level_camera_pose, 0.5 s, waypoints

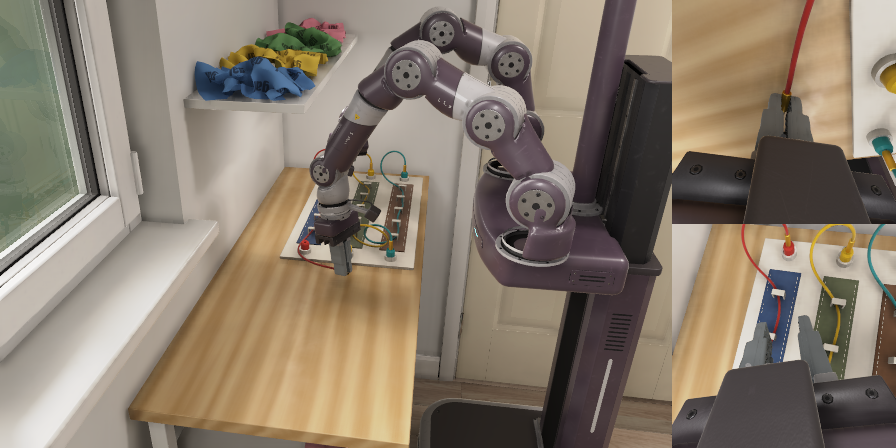R 19 587 1522, -12 71 70, 98 -1 18, 30. L 16 679 1119, 13 99 -10, 61 0 79, 8. Base. Camera 713, 0 46 89, 100 0 0
R505647630488571570598499518030 L504670530513599490561500579008 B500500500

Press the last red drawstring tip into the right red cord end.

L496661526488599494592513537000
